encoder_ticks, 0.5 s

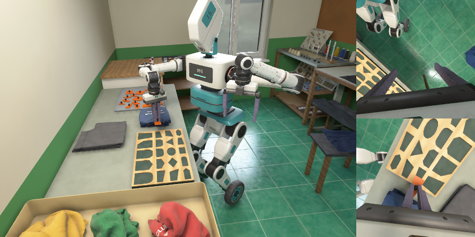R joints 90 15 -82 85 -90 98 -9, 476 -35 887, -1 0 -100, 98 -20 -1, 13. L joints 161 84 -131 112 -72 115 -129, 320 430 1014, 0 0 -100, -35 94 0, 128. Torso joints 275. Base. Camera 1172 1007 1529, -56 -69 -46, -76 65 -4
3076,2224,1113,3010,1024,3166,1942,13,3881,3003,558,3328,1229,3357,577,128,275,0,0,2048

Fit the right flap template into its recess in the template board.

3037,2171,1081,2943,979,3112,1917,7,3881,3004,558,3327,1229,3358,576,128,276,0,0,2048
